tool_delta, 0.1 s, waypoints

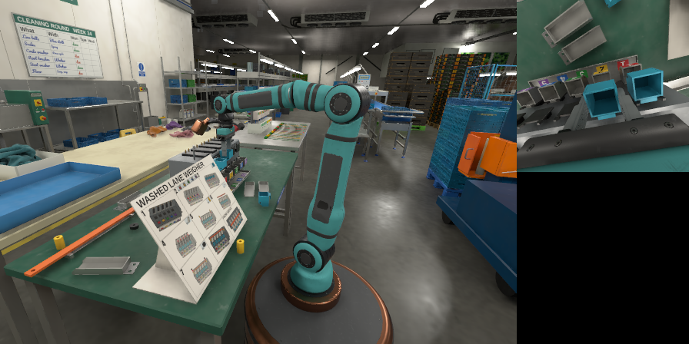R -146 323 1154, 1 100 0, -27 0 -96, 49. Base. Camera 531, 1 34 94, 100 -2 0

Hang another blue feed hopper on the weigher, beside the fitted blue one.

R499500511500500501490 B501500500
